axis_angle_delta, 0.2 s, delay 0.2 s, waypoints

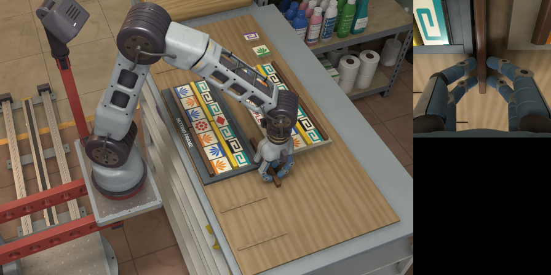R 719 -244 32, 0 0 -100, 100 1 0, 14, tips 18 -15 147, 18 15 147, -18 15 147, -18 -16 147. Base. Camera 245 -946 1165, 23 60 -77, 93 -36 0

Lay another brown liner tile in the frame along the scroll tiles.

position: 0.0 -0.4 0.0; rotation: -0.23 0.00 -0.97 0.8; gripper: 0.0; thumb: 0.0 1.0 -0.4; index: 0.0 -1.4 -0.6; middle: 0.0 -1.4 -0.6; ring: 0.0 1.4 -0.5
base: 0.0 0.0 0.0
